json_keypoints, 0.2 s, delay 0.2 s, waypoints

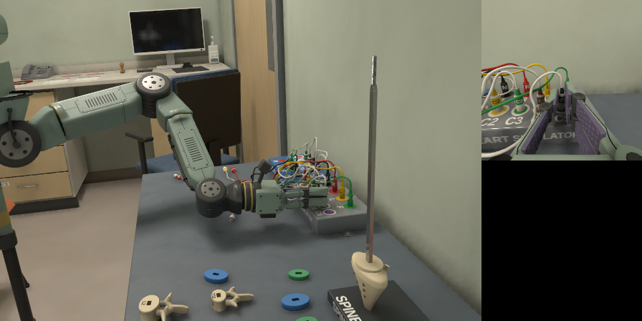R 910 -164 828, 100 -7 -6, -7 -100 1, 11. Base. Camera 608 -1082 1221, 13 94 -30, 99 -16 -6
{"arm": {"points": [790.6, -155.8, 836.3, 911.2, -149.1, 828.3, 909.0, -179.8, 828.7]}, "base": [0.0, 0.0, 0.000]}

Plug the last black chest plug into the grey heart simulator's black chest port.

{"arm": {"points": [790.8, -155.8, 835.3, 911.7, -144.1, 829.3, 909.2, -183.0, 829.7]}, "base": [0.0, 0.1, 0.000]}
